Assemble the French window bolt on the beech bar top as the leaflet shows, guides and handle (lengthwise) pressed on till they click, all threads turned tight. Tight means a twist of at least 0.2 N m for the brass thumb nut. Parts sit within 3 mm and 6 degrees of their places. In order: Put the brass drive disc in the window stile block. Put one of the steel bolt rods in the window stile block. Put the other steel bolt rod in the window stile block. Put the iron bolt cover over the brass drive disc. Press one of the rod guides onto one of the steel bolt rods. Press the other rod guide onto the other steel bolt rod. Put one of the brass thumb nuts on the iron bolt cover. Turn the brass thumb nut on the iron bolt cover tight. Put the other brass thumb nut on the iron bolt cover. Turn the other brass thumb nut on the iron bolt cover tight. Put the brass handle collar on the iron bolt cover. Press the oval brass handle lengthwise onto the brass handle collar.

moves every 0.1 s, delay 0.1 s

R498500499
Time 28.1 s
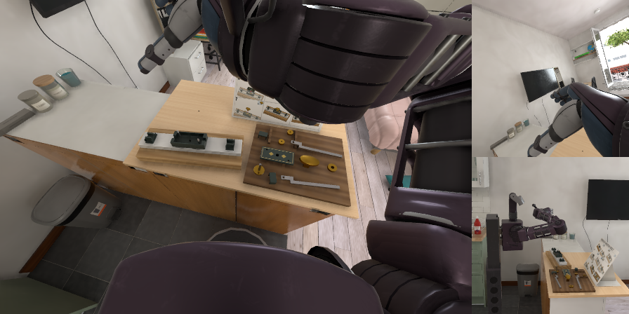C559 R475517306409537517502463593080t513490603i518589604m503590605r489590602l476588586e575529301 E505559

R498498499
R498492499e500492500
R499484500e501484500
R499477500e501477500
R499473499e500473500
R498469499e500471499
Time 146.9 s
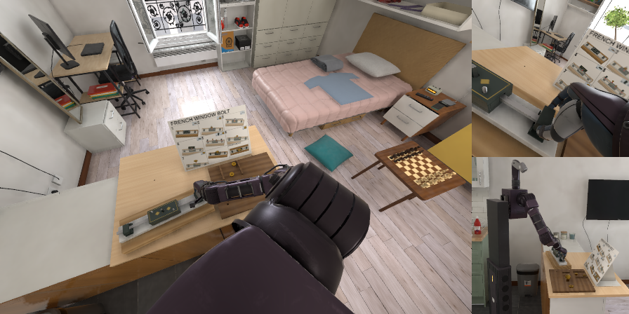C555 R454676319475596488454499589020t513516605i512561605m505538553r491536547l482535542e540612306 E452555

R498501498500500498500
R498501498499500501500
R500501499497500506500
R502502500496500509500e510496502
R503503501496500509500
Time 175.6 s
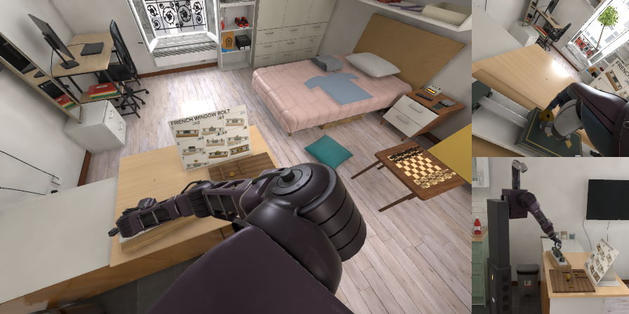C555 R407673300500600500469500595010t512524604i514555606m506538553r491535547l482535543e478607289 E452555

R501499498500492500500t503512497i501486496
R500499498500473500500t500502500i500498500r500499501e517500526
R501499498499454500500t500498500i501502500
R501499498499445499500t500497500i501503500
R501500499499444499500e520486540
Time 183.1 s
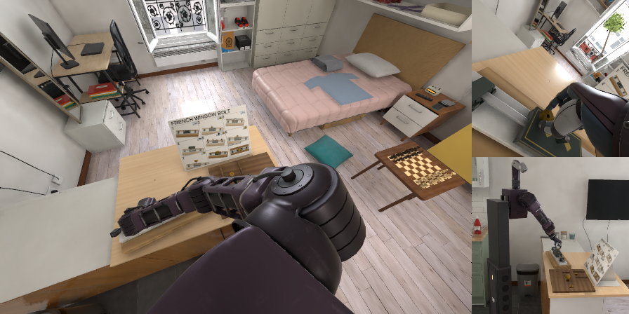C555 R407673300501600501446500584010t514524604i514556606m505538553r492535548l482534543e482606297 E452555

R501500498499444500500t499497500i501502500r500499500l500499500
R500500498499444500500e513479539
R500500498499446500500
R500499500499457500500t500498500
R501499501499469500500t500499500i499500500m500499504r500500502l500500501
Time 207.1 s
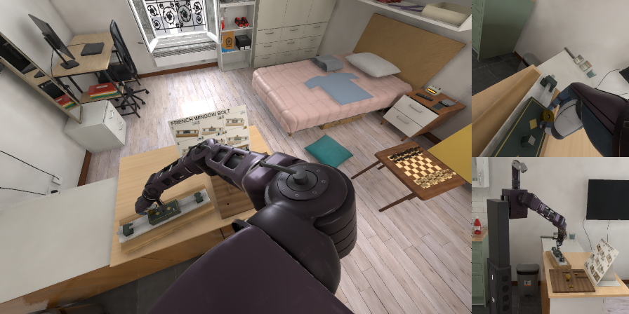C555 R407673300501600501405501468009t512525604i514556605m505537557r491534551l482533546e482591315 E452555

R500500498499526500500
R500500498500526500500i502481493m500500498r500501498l500501498
R500500498501530500500
R500500498501543500500e513530478
R500499499501554500500t506518494m500501499r500501499l500501499e504528471
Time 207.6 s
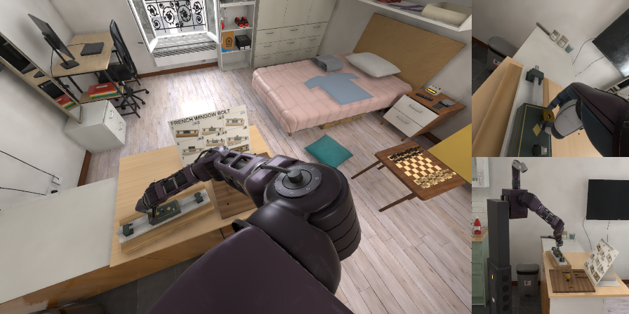C555 R407673299501600500402501518009t511525604i513556605m505537554r492535548l482534544e489600311 E452555

R500499500501560500500
R500499499501560500500e482516458
R501500498501561500500
R501499498501544500500t501511497i501488497e473497470
R501499498501504499500t499502500i500498500
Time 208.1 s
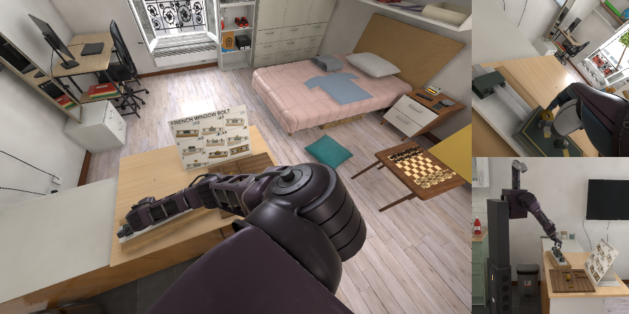C555 R407673300500600499457500590009t514525604i513556605m505538553r492536547l482535543e481607293 E452555

R501499499501467499500t500498500i501501500e514493530
R502500499500448500500i501501500
R502500499499444500500t500499500
R501500499499443499500e511478538
R500500499499448500500
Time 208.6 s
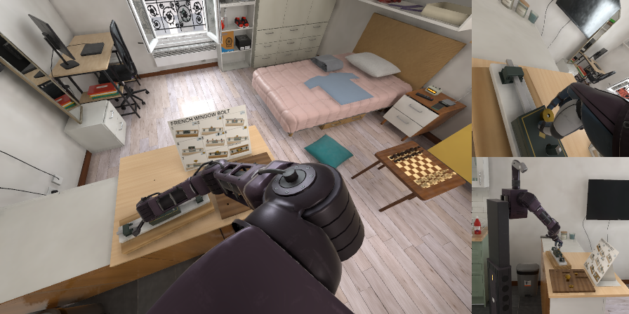C555 R407673299501600500407501537013t514522604i513559605m505538553r492536547l482535543e487601309 E452555

R500500499499460500500i500499499
R500499499499472500500i500498499
R500499499500477500500e485476509
R501499499499478500500
R501499500500479500500e479475503
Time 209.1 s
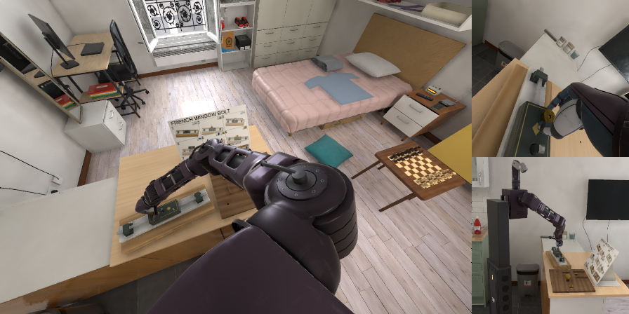C555 R407673299500600500401500484013t514522604i513558605m505538553r492536547l482535543e482590316 E452555

R499499501500481500500i500500501e486486499
R499499500500482500500
R499498498500483500500
R501499497500482500500i500499499
R501499498500482500500t500501499e505518488
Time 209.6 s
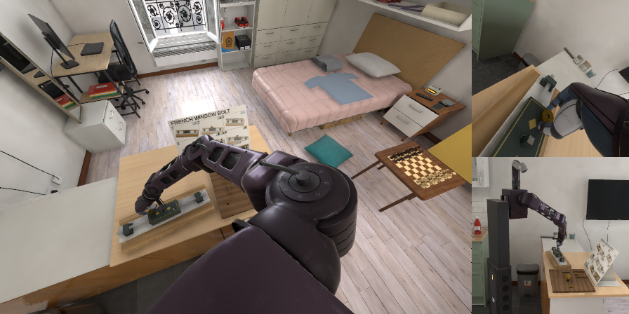C555 R407673299500600500410501455013t514522605i513558605m505538553r492536547l482535543e480590314 E452555

R500500498500482500500t499503500i500498500m500499505r500499504l500499504
R500500499500483500500t499501500i500501500m500499509r500498508l501498507
R500500498500484500500t499508498i501493498m500499507r500499506l501498505
R500500499500496500500t500515495i502487496m500500501r500500501l501500500
R500500499501512500500t500511497i501490498m500500497r500500498
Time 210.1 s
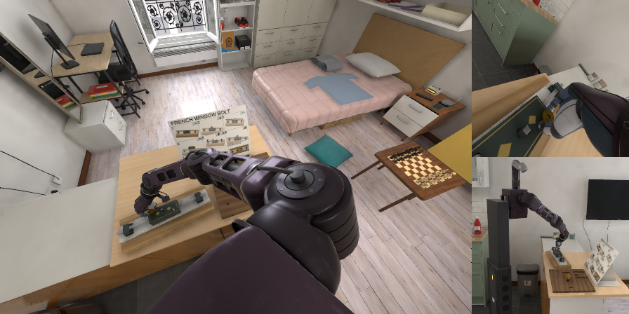C555 R407673299500600500424500436010t514524604i513556604m505536561r492534554l482533548e479595309 E452555

R500499499501523500500t500512497i501490498
R500499500500527500500t500513496m500500497r500500498l500500498
R500500500500527500500t501515495i502487496r500500498e505491513
R500500499500526500500t501516495i502484495m500500497r500500498l500500498
R500500498499526500500t501518494i502482494r500500498
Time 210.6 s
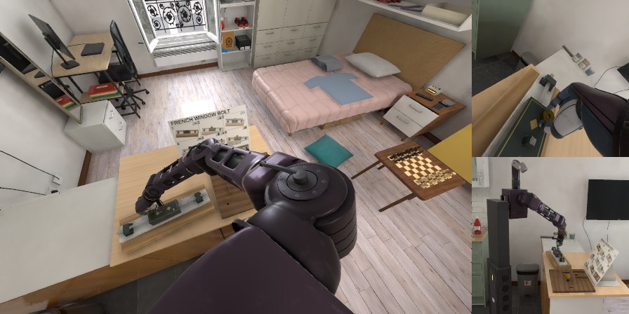C555 R407673300501600501404501471008t513525604i514556605m506537556r492534550l482534545e483591316 E452555

R500500498499526500500m500500498r500500498l500501498
R500499499500527500500t503519493i502482493m500501498r500501498
R500500499501535500500
R500500500501547500500e510529475
R500499500501557500500
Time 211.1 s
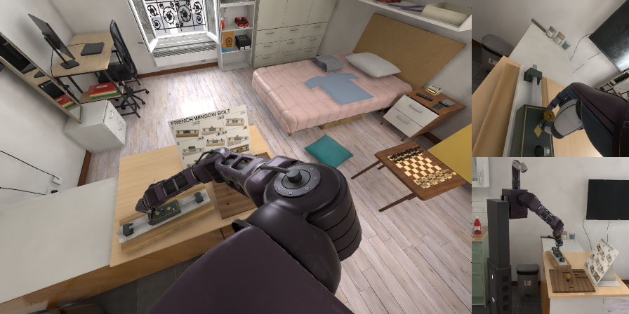C555 R407673299501600499403501526008t513526604i514556605m506537553r492535548l482535543e489602310 E452555

R500499501502560500500t503518494i502481494r500501499l500501499e488521461
R501499500502560500500
R502500499501559500500e467502458
R502500499501544500500
R502499499501523499500
